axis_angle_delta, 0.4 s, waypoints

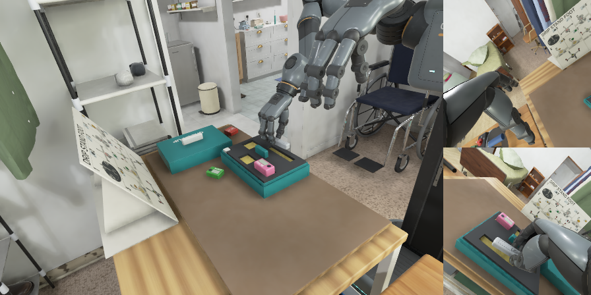R 486 -306 928, 7 0 -100, 100 6 7, 13, tips 16 31 124, 25 60 125, 6 61 125, -13 42 56. L 606 -9 1188, 0 0 -100, -100 0 0, 96, tips 17 13 122, 29 -106 123, 6 -107 125, -18 -107 121. Camera 953 249 1330, -39 -77 -50, -85 51 -13

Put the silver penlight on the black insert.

right position: 0.0 2.8 -1.3; rotation: 0.05 -0.23 -0.97 4.8; gripper: 0.0; thumb: 0.3 1.7 -0.5; index: -0.1 -1.1 -0.4; middle: 0.0 -0.7 -0.3; ring: 0.0 0.0 0.0
left position: 0.0 0.0 0.0
